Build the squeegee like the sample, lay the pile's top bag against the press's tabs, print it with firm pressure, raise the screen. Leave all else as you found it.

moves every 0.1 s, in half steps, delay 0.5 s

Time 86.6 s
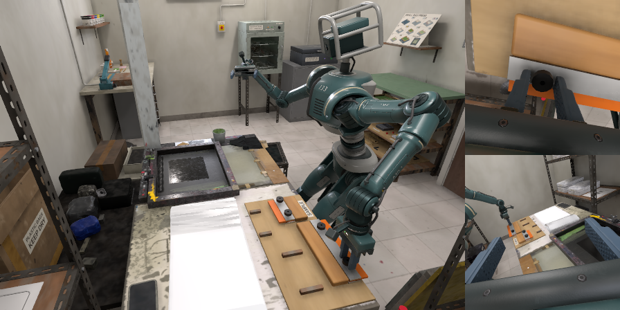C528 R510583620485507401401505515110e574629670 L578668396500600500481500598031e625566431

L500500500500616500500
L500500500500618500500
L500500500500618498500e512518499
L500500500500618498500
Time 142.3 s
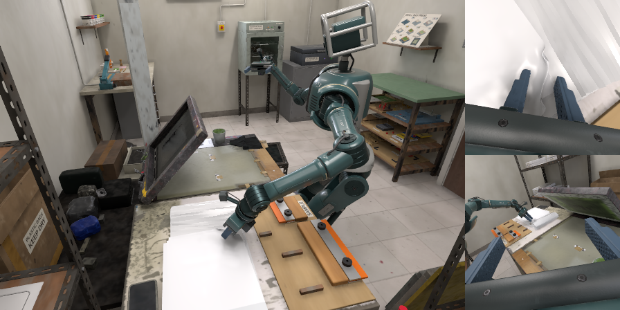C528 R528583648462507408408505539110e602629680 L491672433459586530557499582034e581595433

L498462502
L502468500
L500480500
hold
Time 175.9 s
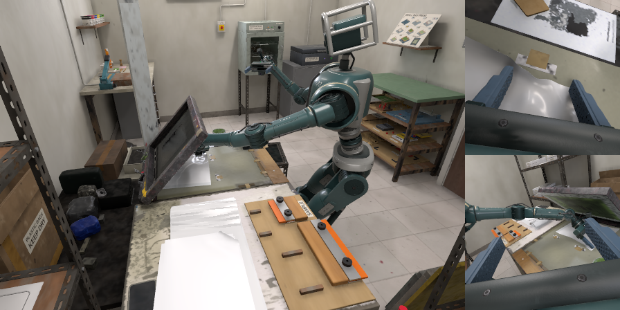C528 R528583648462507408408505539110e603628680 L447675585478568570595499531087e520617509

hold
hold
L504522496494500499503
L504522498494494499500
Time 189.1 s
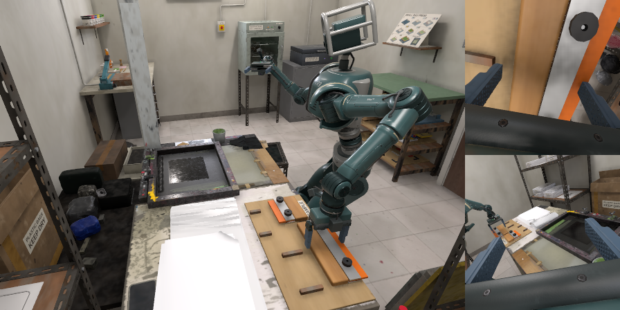C528 R528583648462507408408505539110e603628680 L568670416500600501598500520104e618566440

L500502500500500500460
L500502500500500500460
L500502500500500500460
L498500500500500500460
L498500500500500500460
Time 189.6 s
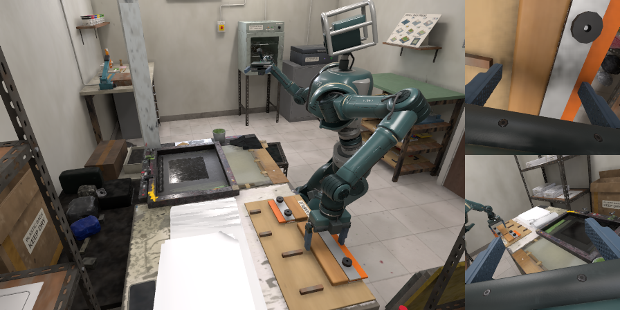C528 R528583648462507408408505539110e603628680 L568670416500600501598500520095e618566440

L498496500500500500460
L498472500
L496444504e522478517
L476432515498500504500e518476516
L447438528497500508500
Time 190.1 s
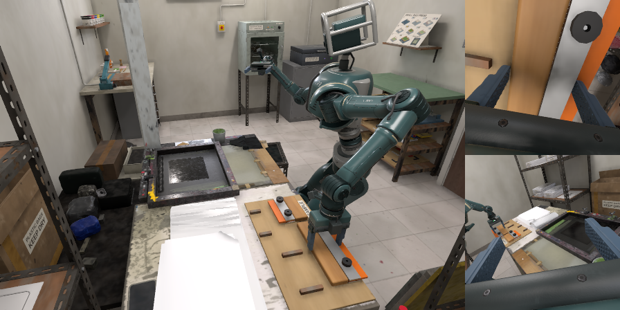C528 R528583648462507408408505539110e603628680 L568671416500600501598500520085e618566440

L415450541497500512500
L395458553498500516500
L386462562498500518500e461502486
L386464564498500518500e456508483
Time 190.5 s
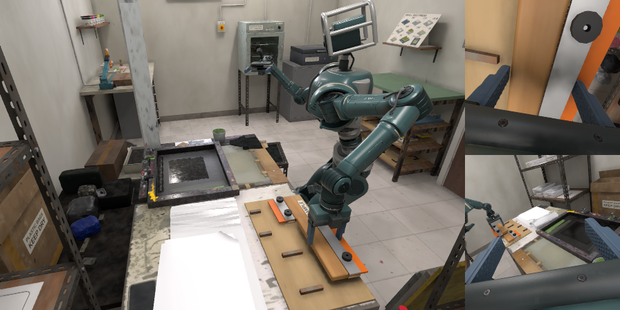C528 R528583648462507408408505539110e603628680 L565661417499600500598501520085e621562442

L389468570498500520500e449508484
L393474576496500522500e447512484
L394480585495500526500e441518483
L399486589497500526500e438524483
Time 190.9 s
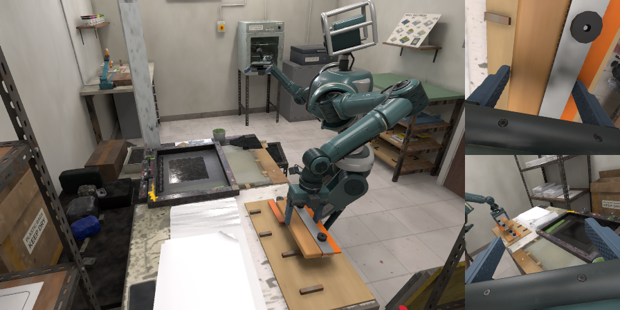C528 R528583648462507408408505539110e603628680 L544652428488599498597512520085e614560441

L401490591497500526500e432538482
L401490593495500528500
L401488593495500528500
L403488594497500528500
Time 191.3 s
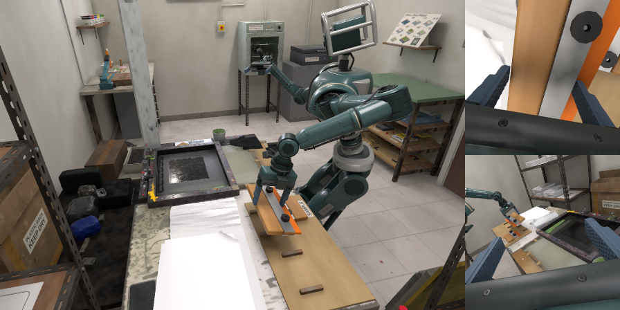C528 R528583648462507408408505539110e603628680 L520647444473596494594528520085e602563437

L405488590497500528500
L403488590495500528500
L403488590495500528500
L403488592495500528500
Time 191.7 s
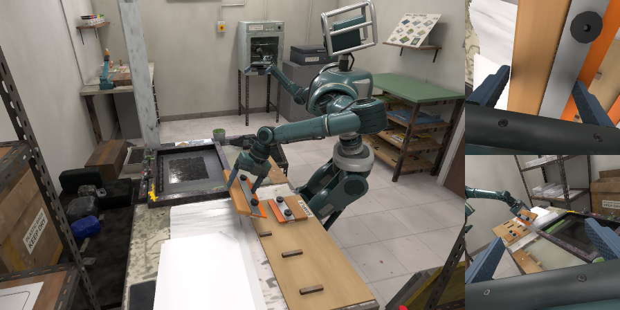C528 R528583648462507408408505539110e603628680 L498646464454588490587547518085e584574434

L403486590495500528500
L405488590493500527500e410568570
L405490590493498527500
L408492588493500525500
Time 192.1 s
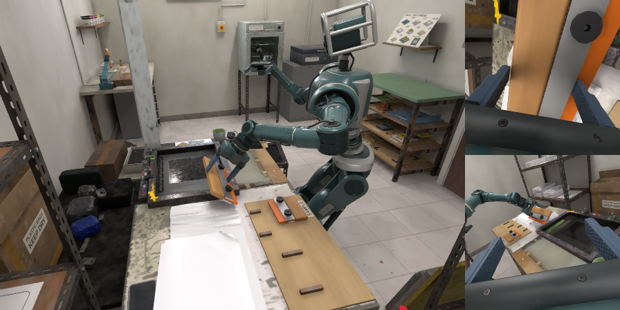C528 R528583648462507408408505539110e603628680 L473644487435575486573566516085e562591438

L421500574496500522500
L435504561496500518500e447496562
L439510558496502514500e441452560
L438510553494502513500e442436564
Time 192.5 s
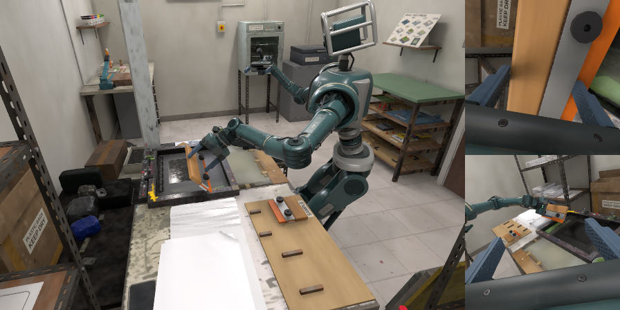C528 R528583648462507408408505539110e603628680 L454643504423562483560579514085e542608454

L436518553494500513500e447450579
L436522551495500511500e456472588
L436524551497500512500e463484594
L436524549497500512500e470496601
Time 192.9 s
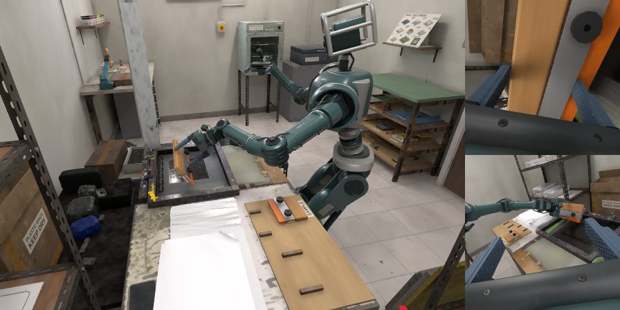C528 R528583648462507408408505539110e603628680 L439645519416551482549586512085e529608469

L443520544495500511500e483510595
L452514537495500509500e492514586
L469508521e497508558
L487500505498498504500
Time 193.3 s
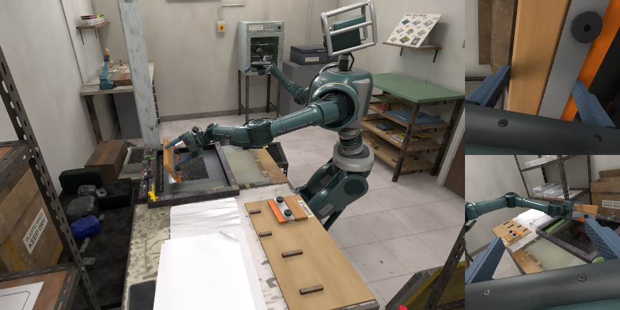C528 R528583648462507408408505539110e603628680 L424651532411542481541591510085e518601489

hold
hold
L498494496
hold
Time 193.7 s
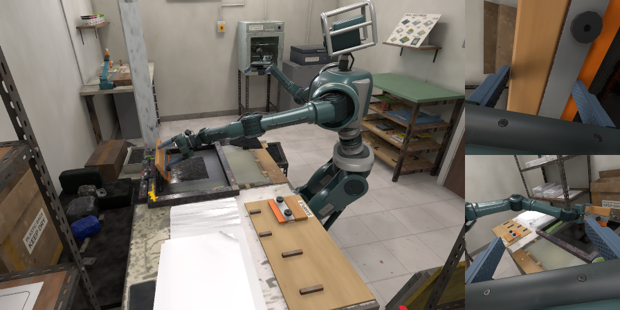C528 R528583648462507408408505539110e603628680 L414656541409537481536593508085e516604507

hold
hold
hold
hold
